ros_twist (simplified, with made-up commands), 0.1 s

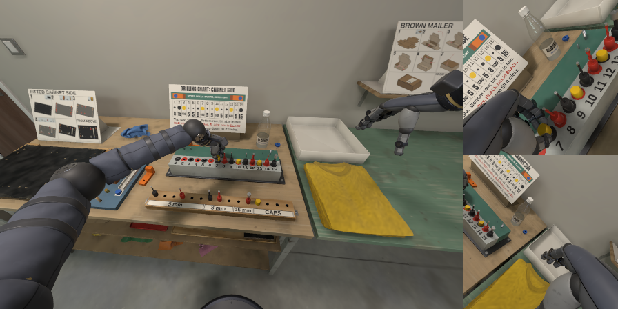R 480 -400 337, 0 0 -100, 98 17 0, 96, tips 15 -12 123, 21 106 124, 4 106 125, -13 107 122, -28 104 102. L 657 59 107, 0 0 -100, -89 46 0, 13, tips 15 -33 124, 21 -61 125, 4 -61 125, -12 -55 122, -28 -57 109. Base. Camera 134 -1 581, 75 0 -66, -1 -100 0

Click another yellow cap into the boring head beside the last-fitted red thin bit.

right_twist: {linear: {x: 0.000, y: 0.000, z: 0.000}, angular: {x: 0.00, y: 0.00, z: 0.00}}
right_gripper: {position: 0.096}
right_thumb: {thumb_x: 0.000, thumb_y: 0.000, thumb_z: 0.000}
right_index: {index_x: 0.000, index_y: 0.000, index_z: 0.000}
right_middle: {middle_x: 0.000, middle_y: 0.000, middle_z: 0.000}
right_ring: {ring_x: 0.000, ring_y: 0.000, ring_z: 0.000}
right_little: {little_x: 0.000, little_y: 0.000, little_z: 0.000}
left_twist: {linear: {x: 0.000, y: 0.001, z: -0.057}, angular: {x: 0.00, y: 0.00, z: 0.00}}
left_gripper: {position: 0.000}
left_thumb: {thumb_x: 0.000, thumb_y: -0.011, thumb_z: -0.010}
left_index: {index_x: -0.004, index_y: 0.010, index_z: -0.010}
left_middle: {middle_x: 0.004, middle_y: 0.010, middle_z: -0.005}
left_ring: {ring_x: 0.000, ring_y: 0.000, ring_z: 0.000}
left_little: {little_x: -0.001, little_y: 0.011, little_z: 0.000}
cmd_vel: {linear: {x: 0.000, y: 0.000}, angular: {z: 0.00}}
